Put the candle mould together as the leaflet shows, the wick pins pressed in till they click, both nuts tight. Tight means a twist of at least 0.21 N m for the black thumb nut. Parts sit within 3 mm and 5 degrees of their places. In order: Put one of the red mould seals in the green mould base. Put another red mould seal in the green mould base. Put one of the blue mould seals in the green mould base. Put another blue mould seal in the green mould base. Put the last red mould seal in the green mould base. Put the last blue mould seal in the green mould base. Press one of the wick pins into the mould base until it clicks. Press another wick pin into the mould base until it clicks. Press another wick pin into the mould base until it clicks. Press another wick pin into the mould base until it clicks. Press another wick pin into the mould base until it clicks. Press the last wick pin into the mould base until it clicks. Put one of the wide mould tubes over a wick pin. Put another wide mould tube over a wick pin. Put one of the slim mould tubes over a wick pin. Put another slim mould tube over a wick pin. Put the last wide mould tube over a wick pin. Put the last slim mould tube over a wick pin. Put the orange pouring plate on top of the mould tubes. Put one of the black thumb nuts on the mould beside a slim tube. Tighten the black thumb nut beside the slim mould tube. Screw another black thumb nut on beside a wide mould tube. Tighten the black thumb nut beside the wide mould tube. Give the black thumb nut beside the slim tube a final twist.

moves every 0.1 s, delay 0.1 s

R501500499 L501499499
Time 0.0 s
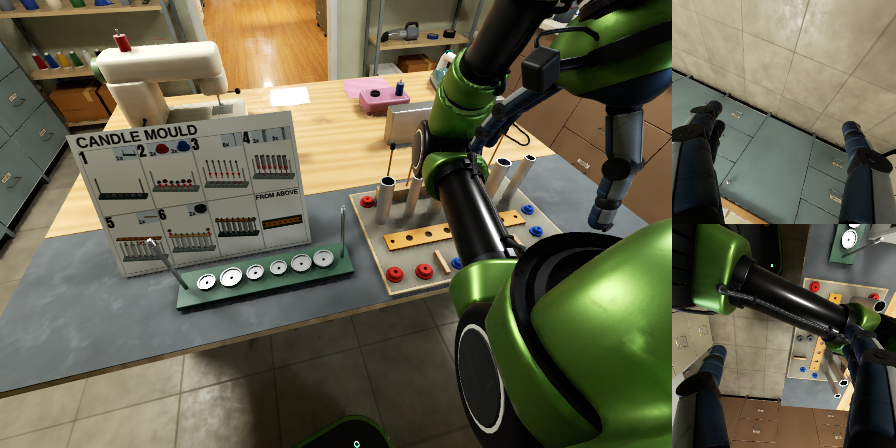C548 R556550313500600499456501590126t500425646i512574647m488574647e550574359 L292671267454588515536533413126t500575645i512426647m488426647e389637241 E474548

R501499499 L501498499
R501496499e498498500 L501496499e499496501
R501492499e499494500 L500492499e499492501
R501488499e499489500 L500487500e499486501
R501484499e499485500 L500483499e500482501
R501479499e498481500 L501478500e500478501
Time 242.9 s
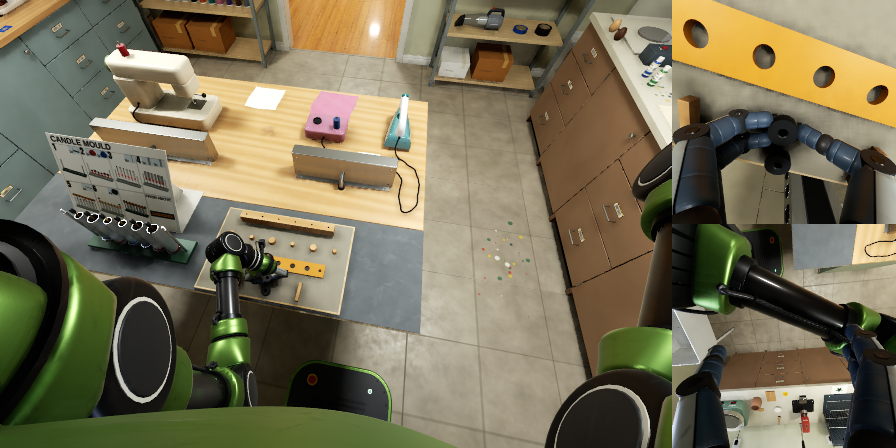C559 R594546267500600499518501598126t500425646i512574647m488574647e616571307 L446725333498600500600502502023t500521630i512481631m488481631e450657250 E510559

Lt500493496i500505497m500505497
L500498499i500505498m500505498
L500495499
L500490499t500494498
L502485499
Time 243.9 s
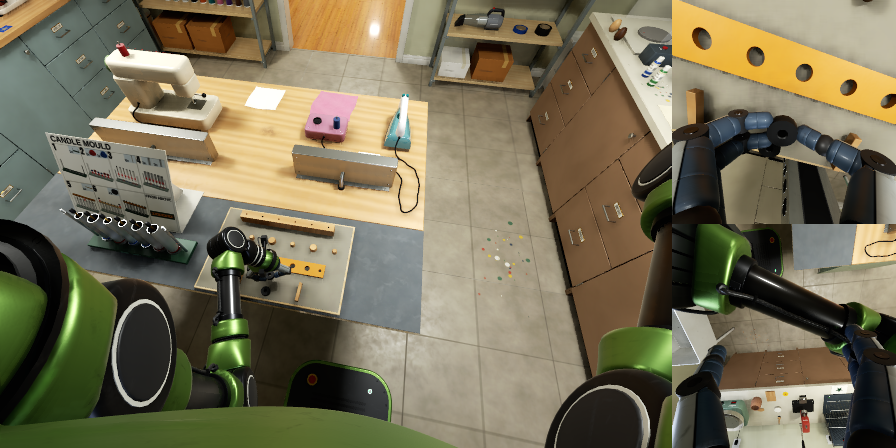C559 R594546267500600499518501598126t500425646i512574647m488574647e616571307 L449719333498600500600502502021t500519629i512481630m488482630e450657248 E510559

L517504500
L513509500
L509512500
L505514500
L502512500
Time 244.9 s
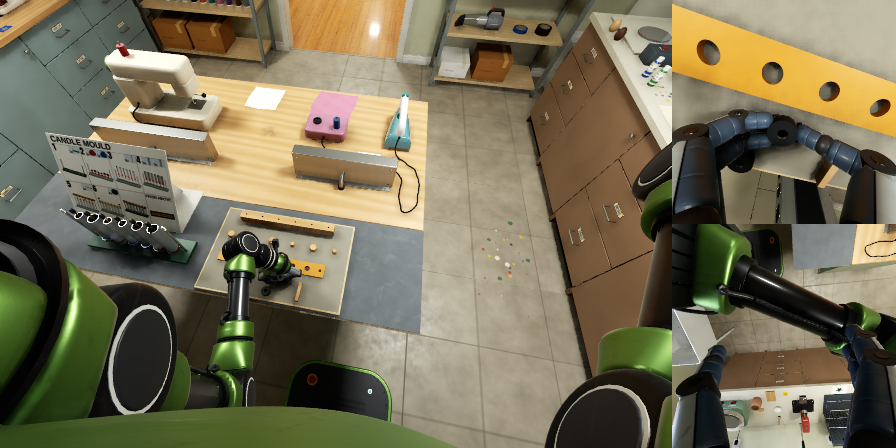C559 R594546266500600499518501598126t500425646i512574647m488574647e616571307 L456726334498600500600502502021t500519629i512481630m488482630e449657248 E510559

hold
Lt500496498i500504499m500504498
L499499499t500499500i500501500m500501500
Lt500501500i500499500m500499500
L499499499t500502500i500498500m500498500
L499495499t500503500i500497500m500497500
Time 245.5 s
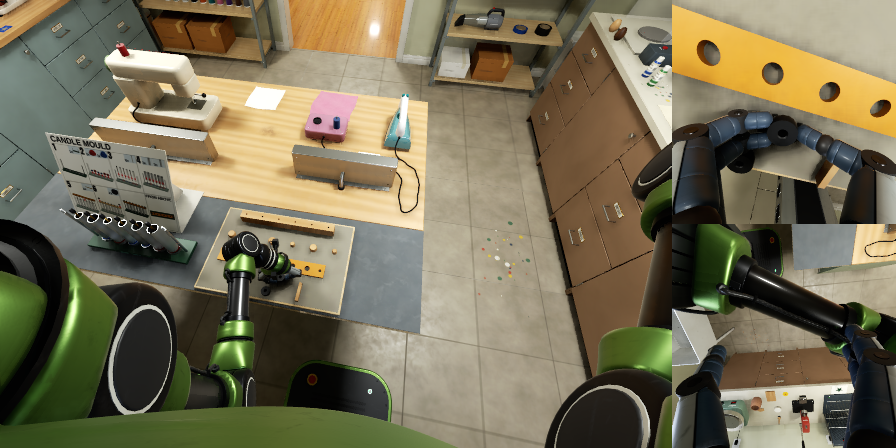C559 R594546267500600499518501598126t500425646i512574647m488574647e616571307 L456726334498600500600502502023t500521629i512480631m488481631e449657248 E510559

L499488499500499500500t500500499i500500499m500500499
L499478500500498500500t500504500i500496500m500495500
L498470500500495500500t500512502i500488502m500487502
L494466503500485499500
L491465507500473498500
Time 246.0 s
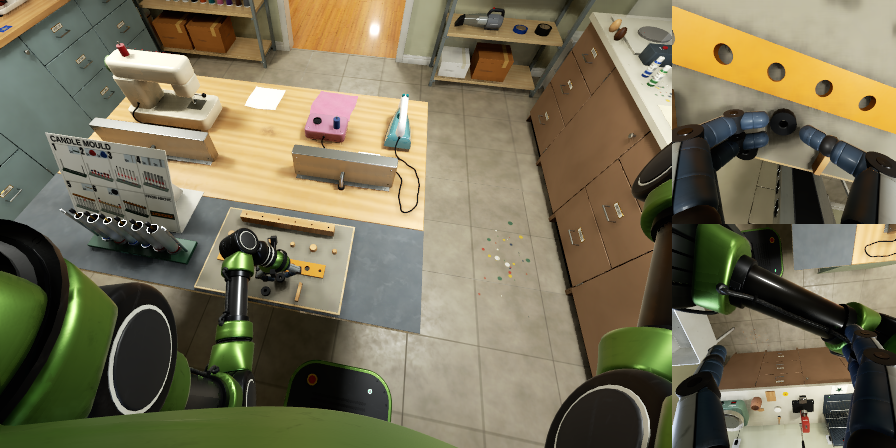C559 R594546266500600499518501598126t500425646i512574647m488574647e616571307 L456721334498600500600502503029t500524629i512477630m488478630e449657247 E510559

L487470512500463498500t500503501
L485476516501457498500
L485485518501455498500
L486492519502456498500
L488500518502457499500
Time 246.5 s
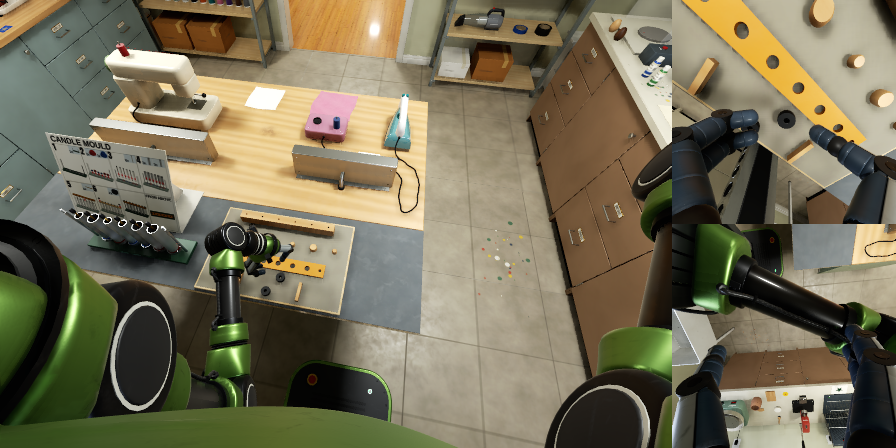C559 R594546267500600499518501598126t500425646i512574647m488574647e616571307 L451708339501600500585499553051t500534631i512467632m488467632e450657245 E510559

L489506516502458499500
L491511514502459500500
L493514511502463500500
L495514508502470500500
L497513505502478500500
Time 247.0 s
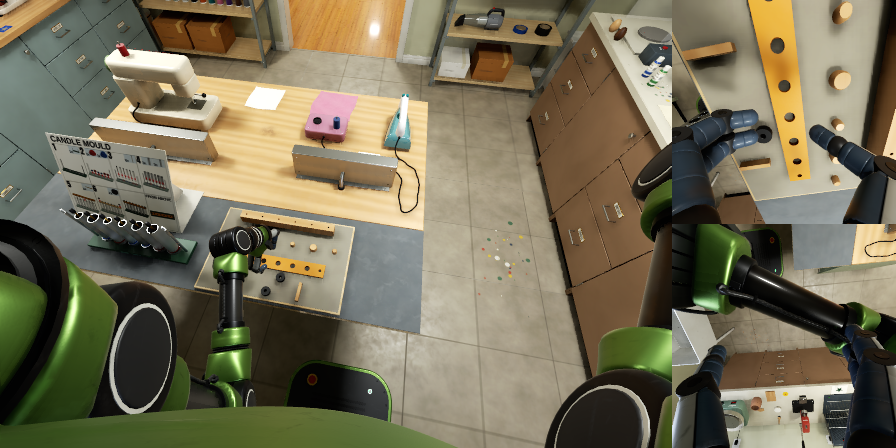C559 R594546267500600499518501598126t500425646i512574647m488574647e616571307 L446710346501600502539497592051t500534631i512467632m488467632e450656243 E510559

L498509502502487500500
hold
hold
hold
hold
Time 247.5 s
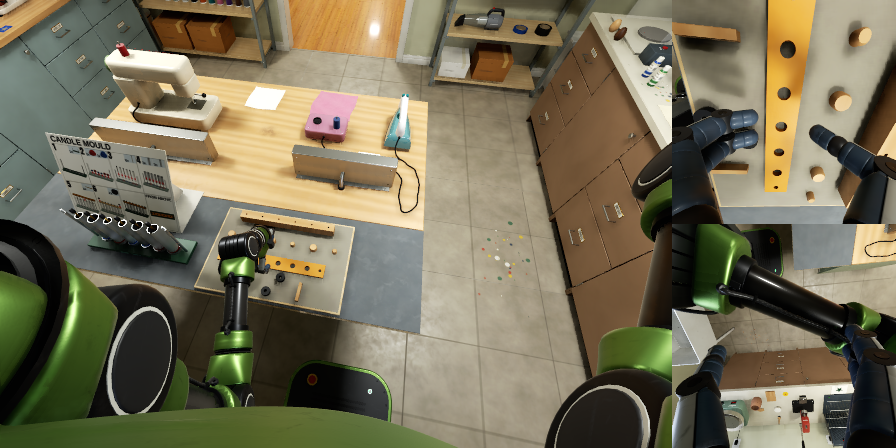C559 R594546267500600499518501598126t500425646i512574647m488574647e616571307 L446714348501600505519495598051t500534631i512467632m488467632e450656242 E510559

L500508499500499500500t500500499i500500499m500501499
L501516498
L501526498499499500500
L500529498
L499525499
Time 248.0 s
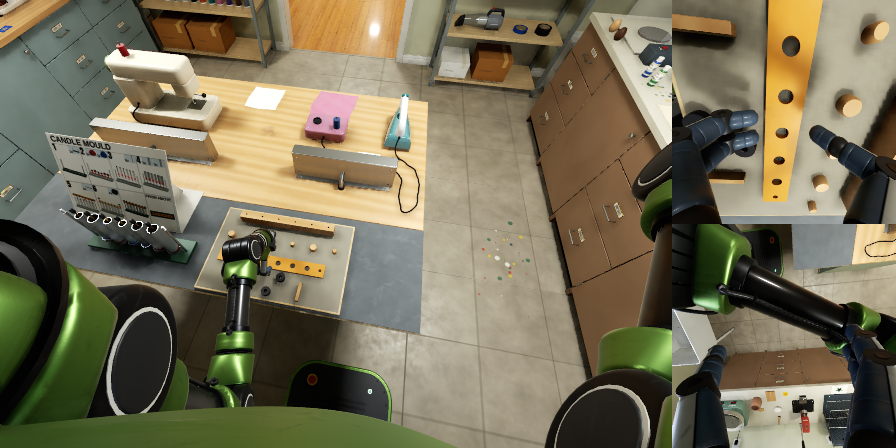C559 R594546267500600499518501598126t500425646i512574647m488574647e616571307 L446720347501600504518496598050t500534630i512467631m488468632e449656242 E510559

L499518499t500495499i500505499m500504499
L499511499m500505499
L500506499t500495499i500505499
L500503499t500499500i500505500m500505500
Li500505500m500500501
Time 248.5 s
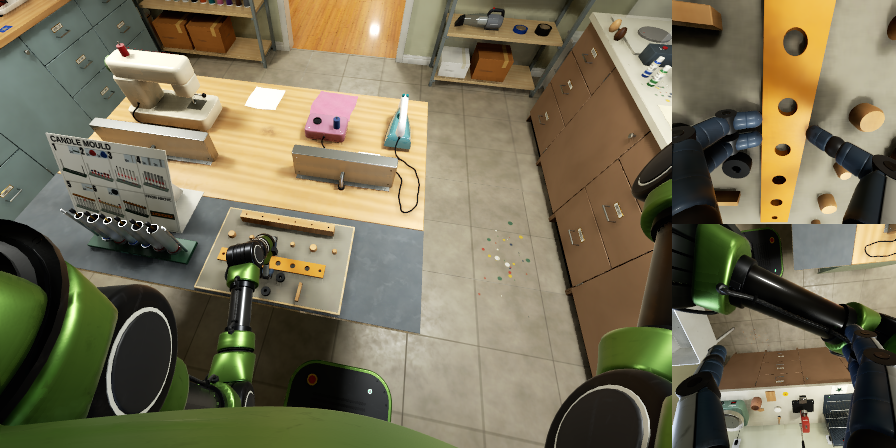C559 R594546267500600499518501598126t500425646i512574647m488574647e616571307 L446726348501600504518496598042t500530630i512471630m488471630e449656243 E510559

Lt500495498i500502499m500503499
Lt500487494i500507497m500508497
Lt500480489i500512495m500513495
Lt500480489i500514494m500515494
L499497498t500482491i500515494m500516494
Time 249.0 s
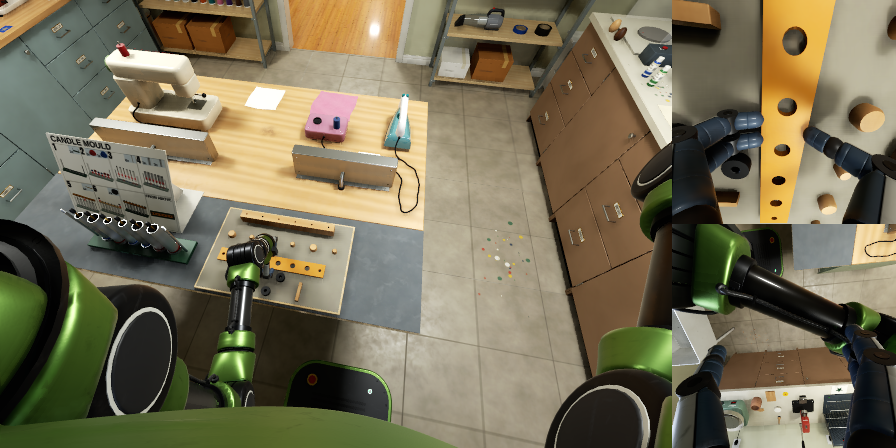C559 R594547267500600499518501598126t500425646i512574647m488574647e616571307 L446726348501600504518496598034t500524625i512473630m488473630e449657243 E510559

L499491498i500515495
L496480501t500484493m500515495
L489468506t500482491m500513495
L479459512501500500500
L469453517
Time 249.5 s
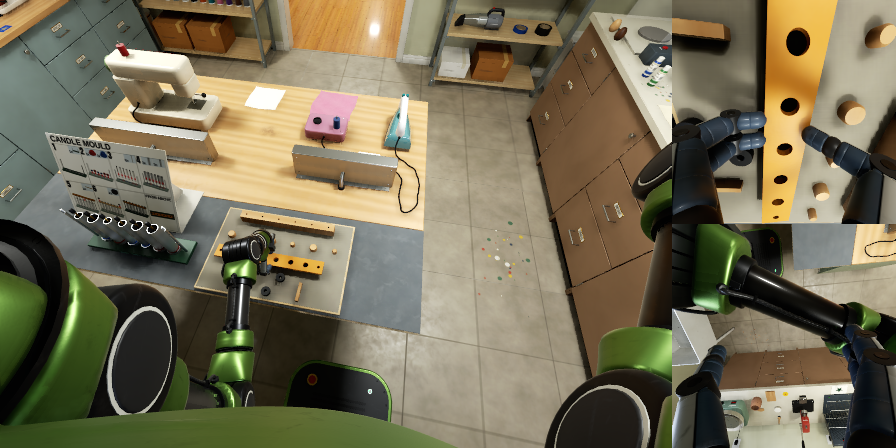C559 R594546266500600499518501598126t500425646i512574647m488574647e616571307 L444719348501600504518496598034t500526628i512475629m488475629e450656243 E510559

L459450523
L451448527501500500500
L445449527501500500500
L441449525
L438450520501500500500
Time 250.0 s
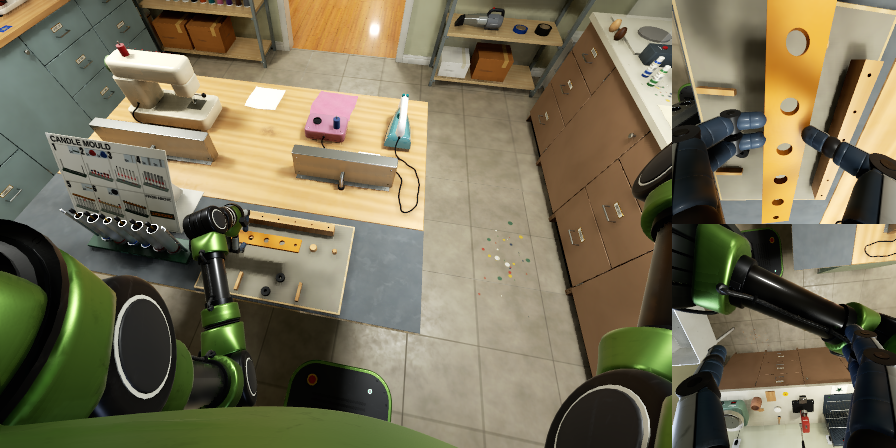C559 R594546266500600499518501598126t500425646i512574647m488574647e616571307 L426699359501600506518494598034t500526628i512475629m488475629e448657255 E510559

L435451515501500500500t500481489i500512496m500512496
L435454508501500500500
L435459502501500500500
L435467496501500500500
L435476492
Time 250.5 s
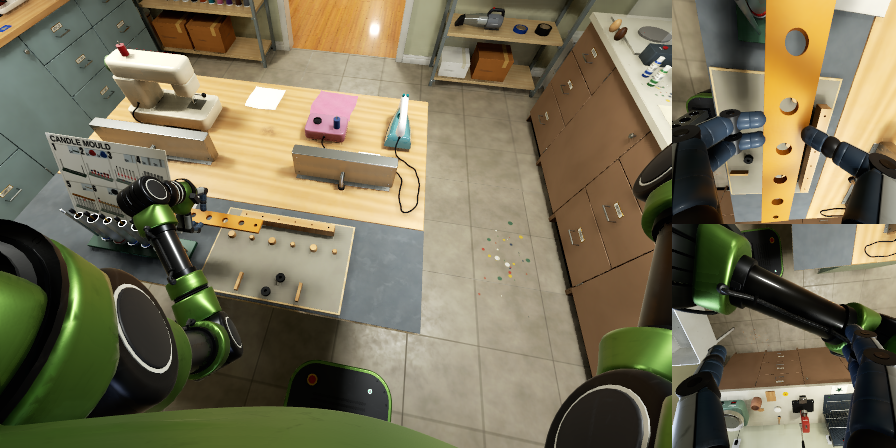C559 R594546266500600499518501598126t500425646i512574647m488574647e617571307 L399680364502600507519493598034t500525628i512474630m488474630e438655272 E510559

L432484490501500500500
L427491488
L422495487
L420497487501500501500
L421498487
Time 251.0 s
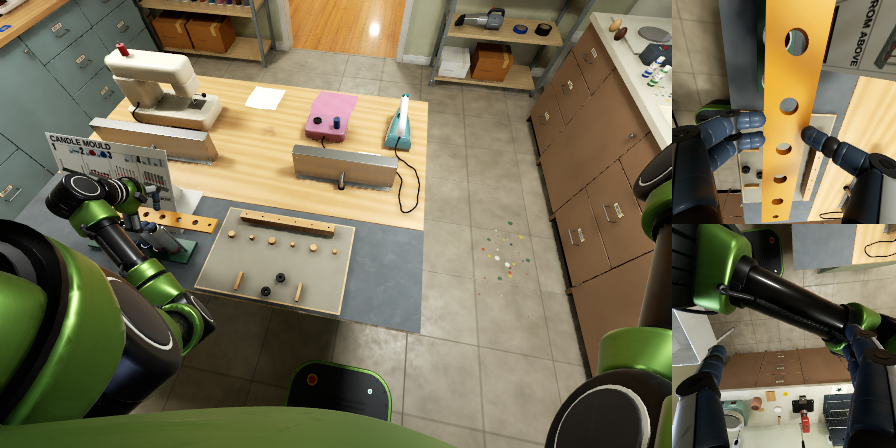C559 R594546266500600499518501598126t500425646i512574647m488574647e617571307 L368675360502600508519492598034t500525628i512474630m488474630e423650280 E510559

L424499488
L431499489
L440500490
L452500492
L463501493
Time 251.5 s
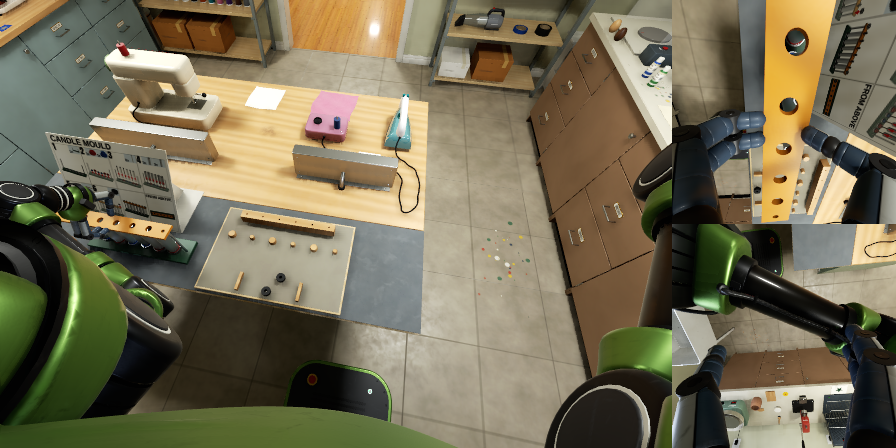C559 R594546266500600499518501598126t500425646i512574647m488574647e617571307 L338676356502600509519491598034t500525628i512474630m488474630e405640285 E510559

L475500495
Lt500481488
L496498498
hold
hold
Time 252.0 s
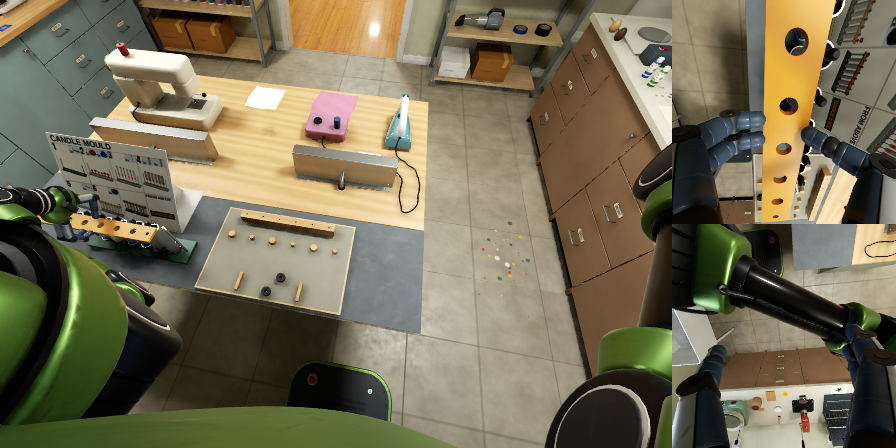C559 R594546266500600499518501598126t500425646i512574647m488574647e617571307 L330676355502600509519491598034t500525628i512474630m488474630e398635287 E510559

hold
hold
L502497499
L503497499
hold
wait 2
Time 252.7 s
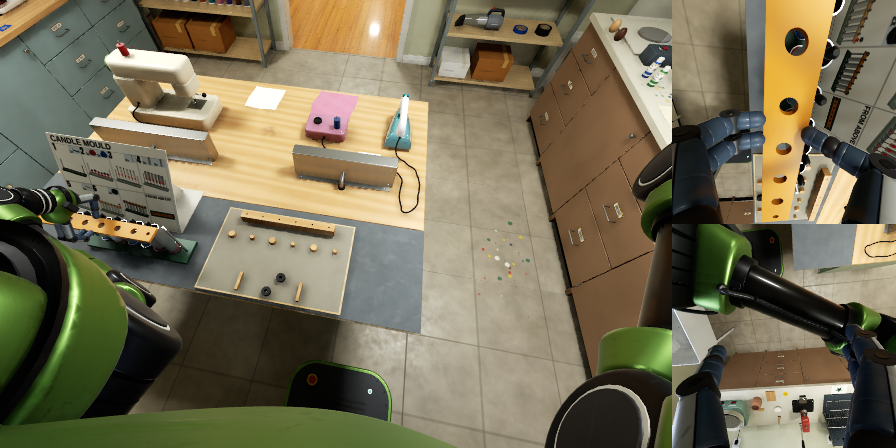C559 R594546266500600499518501598126t500425646i512574647m488574647e617571307 L330676355501600509519491598034t500525628i512474630m488474630e398635287 E510559

hold
L502497503502500499500
L503497509503500499500
L504498515
L505499519
L505499519t500481487i500512496
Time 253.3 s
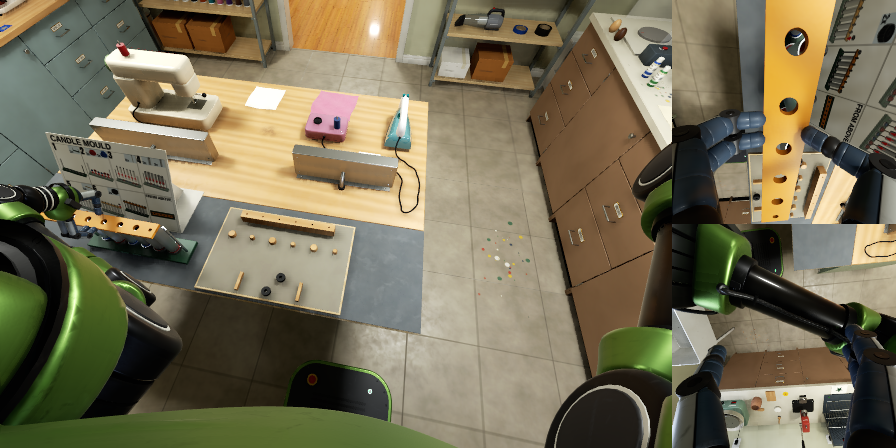C559 R594546266500600499518501598126t500425646i512574647m488574647e617571307 L331676359503599511519489598034t500525628i512474630m488474630e398635287 E510559

L505500518
L504501512
L503503507
L502506502
L501507500
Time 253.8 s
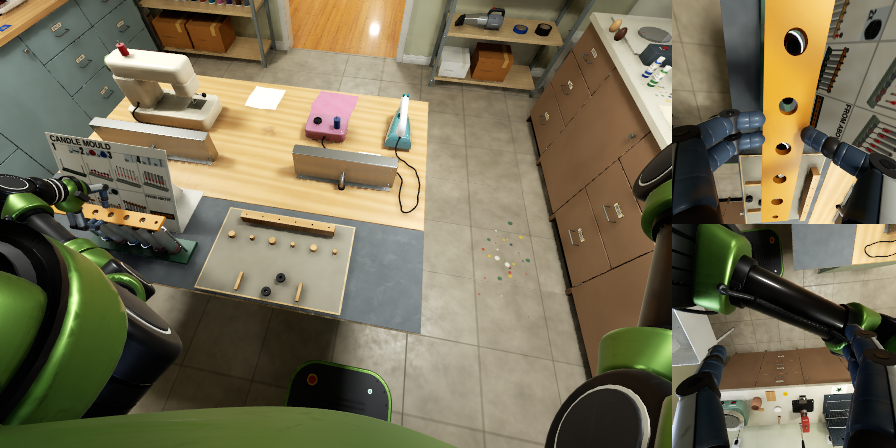C559 R594546266500600499518501598126t500425646i512574647m488574647e617571306 L332678365503599511519489598034t500525627i512474630m488474630e397633291 E510559

L501505499
hold
hold
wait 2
L501499499499500500500
L501500499
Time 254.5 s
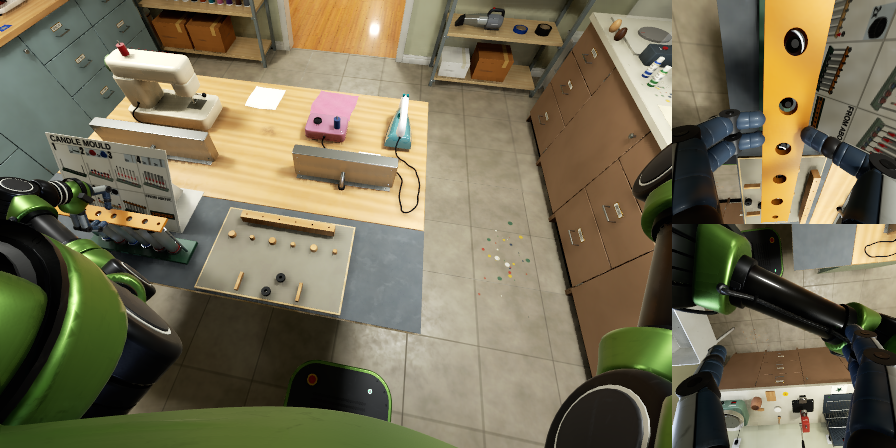C559 R594546266500600499518501598126t500425646i512574647m488574647e617571307 L332680365502599511519489598034t500525627i512474630m488474630e398633291 E510559

L501502499499500500500
L501503499
L501504499
L501505499
L501505499
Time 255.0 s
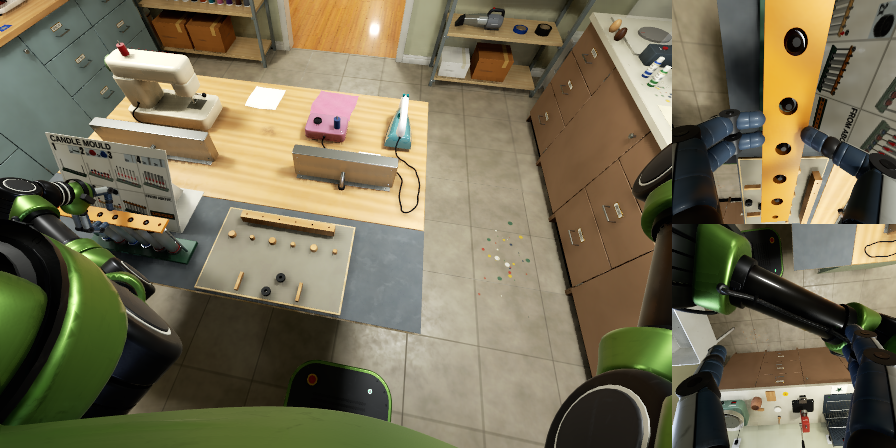C559 R594546266500600499518501598126t500425646i512574647m488574647e617571307 L332682365503599510519490598034t500525627i512474630m488474630e397633291 E510559

L501504499
L501502499
hold
hold
hold
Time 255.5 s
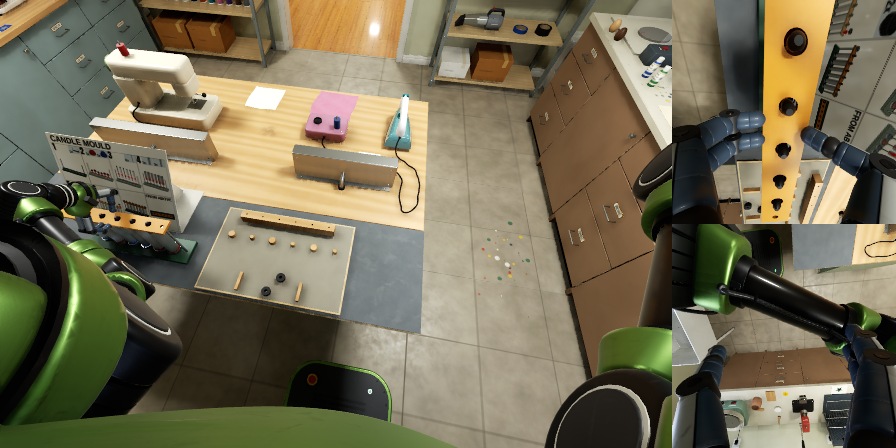C559 R594546266500600499518501598126t500425646i512574647m488574647e617571307 L332685365503599510519490598034t500525627i512474630m488474630e398633291 E510559

L501501498
L501504498499500501500
L501506498
L501506498
L501505498
L501504498
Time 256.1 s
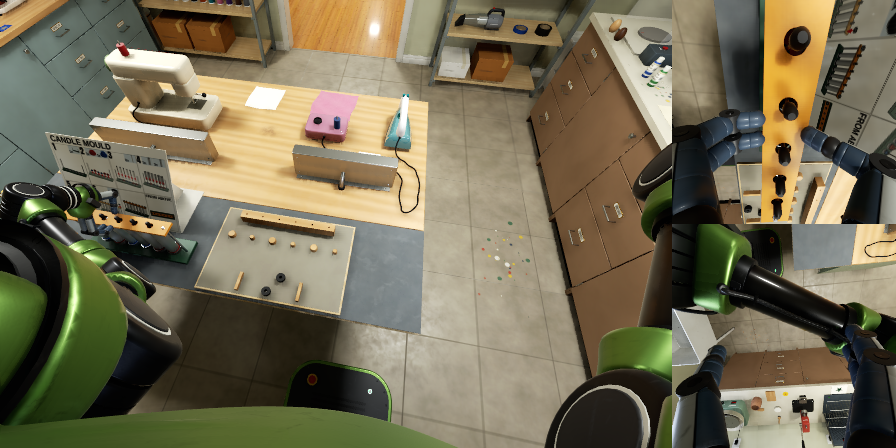C559 R594546266500600499518501598126t500425646i512574647m488574647e617571307 L332687365502600509519491598034t500525627i512474630m488474630e398633292 E510559

hold
hold
hold
Lt500490494i500507498m500507498
Lt500500501i500501500m500501500
Lt500501500i500499500m500499500
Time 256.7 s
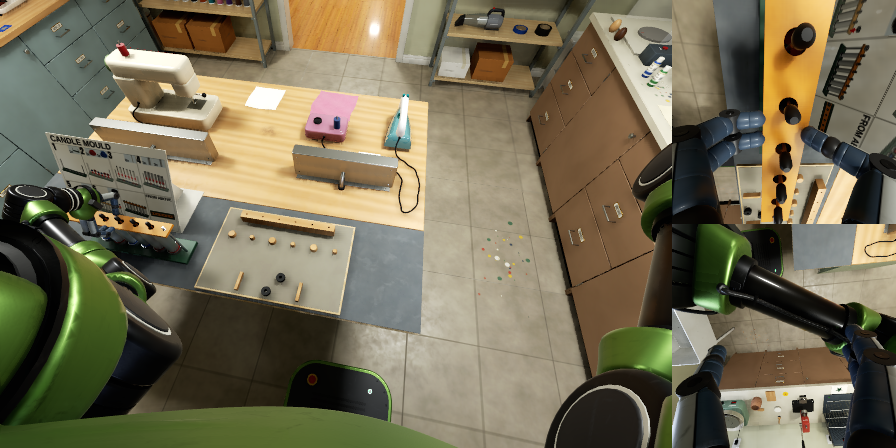C559 R594546266500600499518501598126t500425646i512574647m488574647e617571307 L332688365502600509519491598034t500525627i512474630m488474630e398633292 E510559

L501500499t500503500i500497500m500497500
L501500499t500504500i500496500m500496500
L501498499t500509506i500492504m500492504
L501493499t500510507
L501487499t500510507
L500477499t500503502
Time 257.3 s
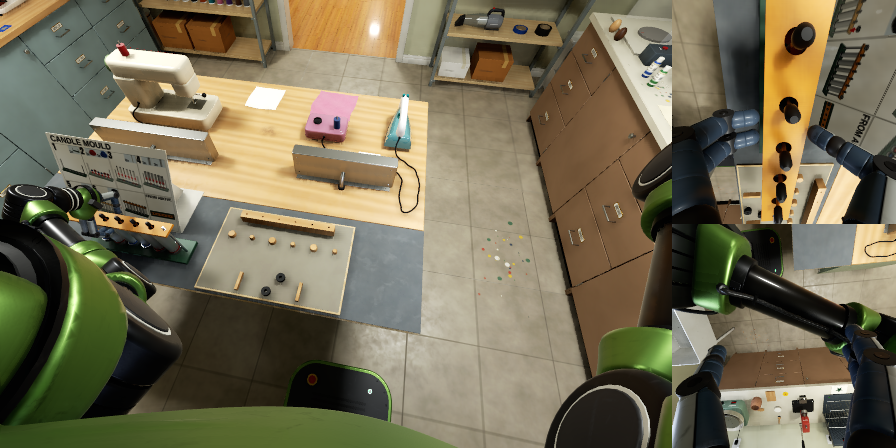C559 R594546266500600499518501598126t500425646i512574647m488574647e617571307 L332688365502600509519491598050t500534632i512467634m488466634e398633292 E510559

L501470498t500495496i500504496m500504496
L506468497500502500500t500494495i500505496m500505496
L514471495500504500500t500495496i500505497m500505497
L528476493499506500500t500496498i500504499m500504499
L541481490499508500500t500496500
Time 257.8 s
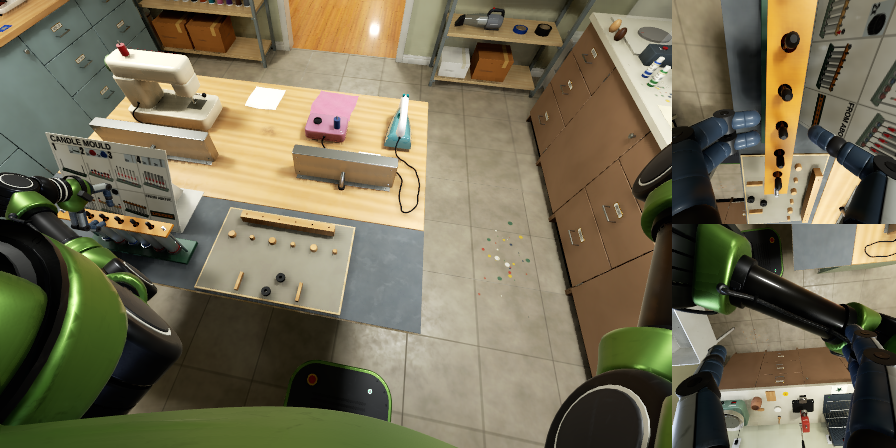C559 R594546266500600499518501598126t500425646i512574647m488574647e617571307 L334677365502600509521491597046t500532630i512470631m488470631e398633291 E510559

L555487487499511500500t500495498i500504499m500504499
L566493485499513500500t500498500i500501500m500502500
L573500483498515500500m500501500
L577506481498517500500
L577513481498518500500
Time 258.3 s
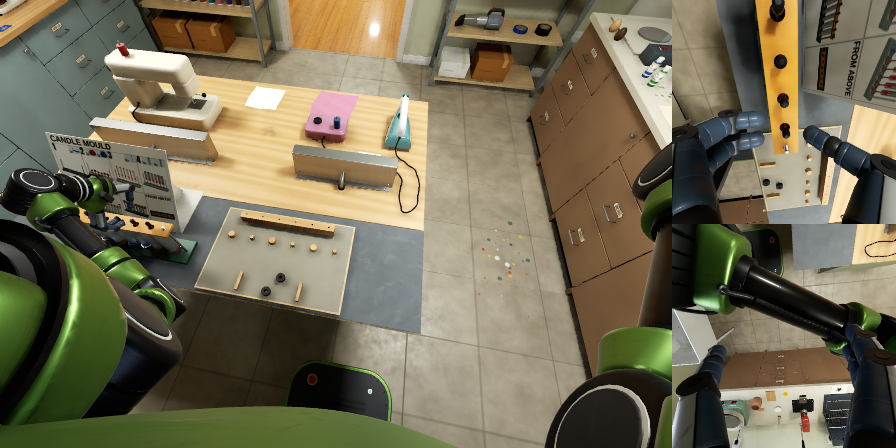C559 R594546266500600499518501598126t500425646i512574647m488574647e617571307 L356672360502600507536492593038t500528629i512473630m488473630e412644286 E510559

L577518481498518500500
L576522481498518500500
L576524481498519500500
L575525482498519500500
L575525482499519500500
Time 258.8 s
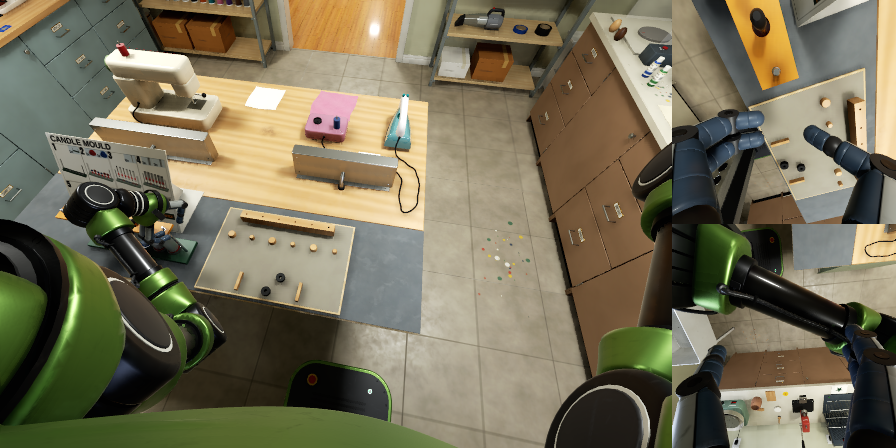C559 R594546266500600499518501598126t500425646i512574647m488574647e616571307 L389680352502600504559496581038t500528629i512473631m488473630e431653274 E510559

L575525481499518500500
L574525480499518500500
L573525477499518500500
L572525474499518500500
L571525471499517500500
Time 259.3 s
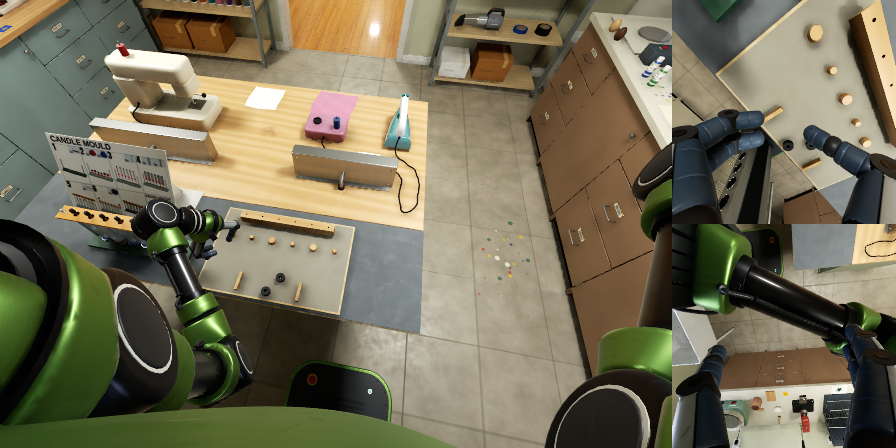C559 R594546266500600499518501598126t500425646i512574647m488574647e616571307 L420691344501600502578498562038t500528629i512473631m488473630e446657259 E510559

L570525470499516500500
L569524469499515500500
L569525468499515500500
L569525468500514501500
L569526468500514500500
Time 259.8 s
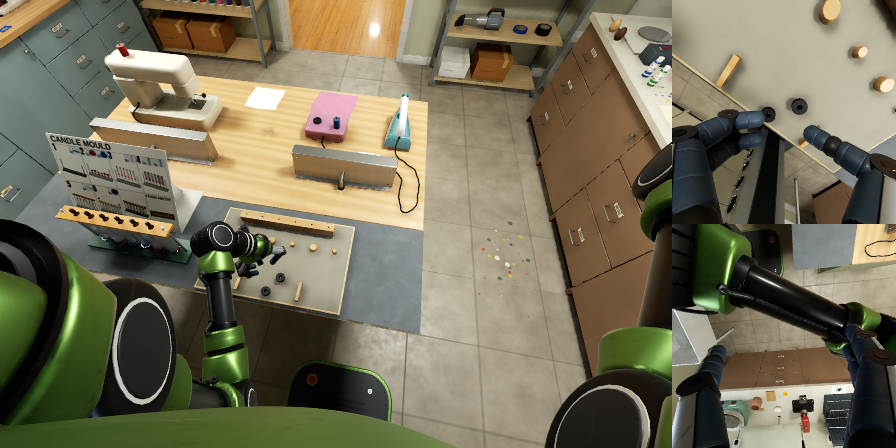C559 R594546267500600499518501598126t500425646i512574647m488574647e616571307 L451701332499600500591501541038t500528629i512473631m488473630e451656241 E510559

L566525469500512500500
L562524470500511500500
L555521474500509499500
L547518478500507499500
L537515483
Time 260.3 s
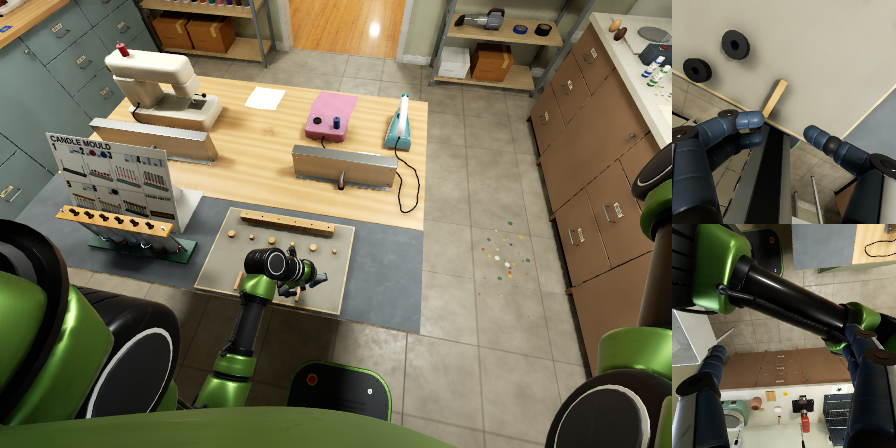C559 R594546267500600499518501598126t500425646i512574647m488574647e616571307 L478712319497600499597503524038t500528629i512473631m488473630e443654231 E510559

L528512487500502499500
L517508492500501499500
hold
hold
hold
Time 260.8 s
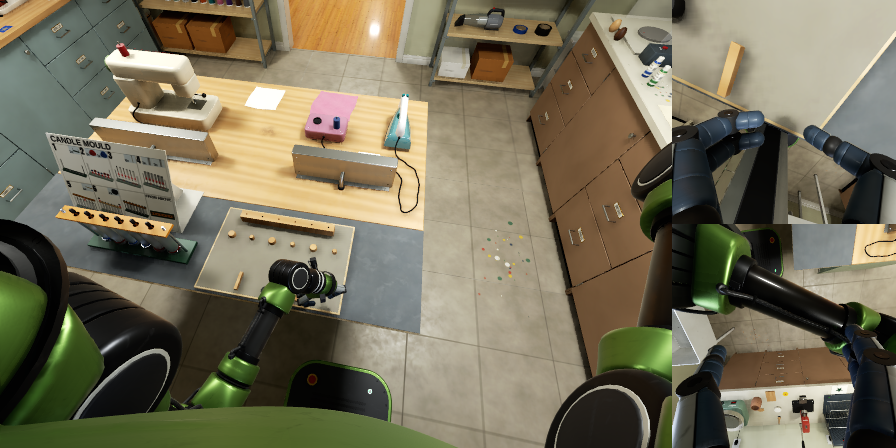C559 R594546267500600499518501598126t500425646i512574647m488574647e616571307 L490716314497600499598503520038t500528629i512473631m488473630e438654232 E510559

hold
L499500499
hold
L498501499
L497501500
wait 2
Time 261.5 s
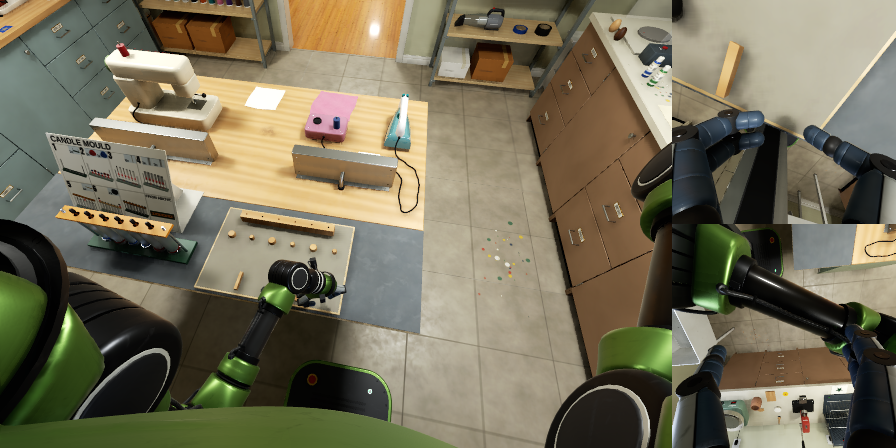C559 R594546267500600499518501598126t500425646i512574647m488574647e616571307 L489717314498600499598502520038t500528629i512473631m488473630e438654232 E510559

hold
hold
B500506500
B500518500
L498500499 B500533499
B500545499
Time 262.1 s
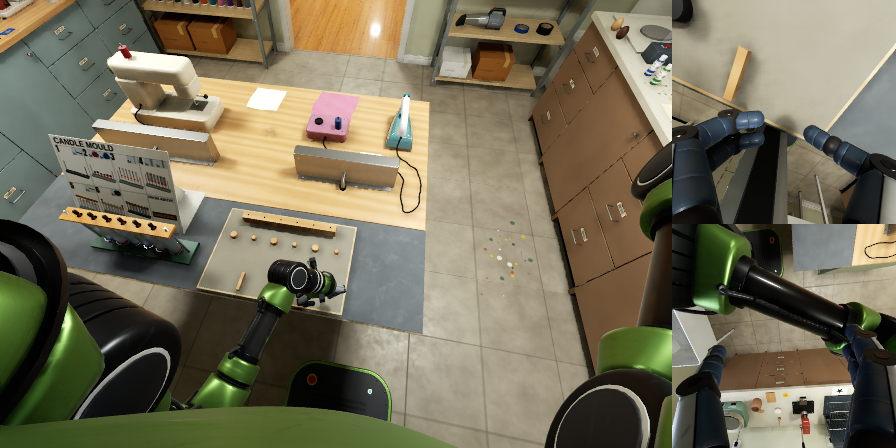C559 R593547267499600499518501598126t500425646i512574647m488574647e614571308 L487717315497600500598503520038t500528629i512473631m488473630e437654232 E510559

B500555499
B500560500
B500560500
B500555499
B500546499
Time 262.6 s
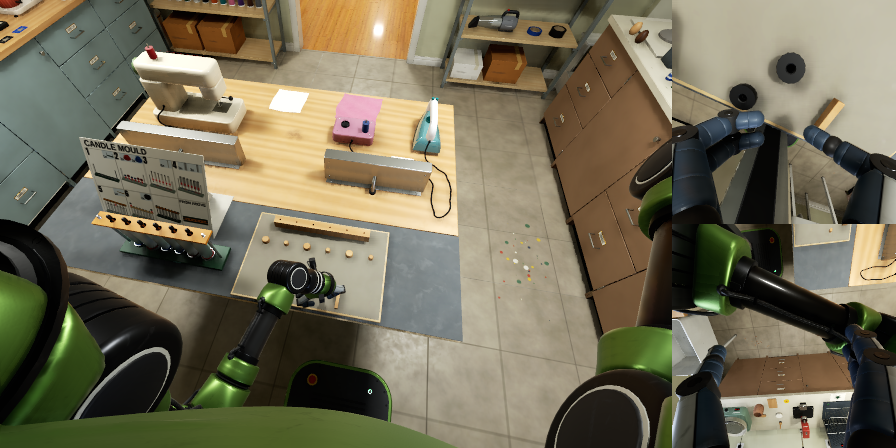C559 R594546267500600499518501598126t500425646i512574647m488574647e620571307 L490717314498600499598502520038t500528629i512473631m488473630e443654231 E510559

B500534499
B500519500
hold
hold
hold
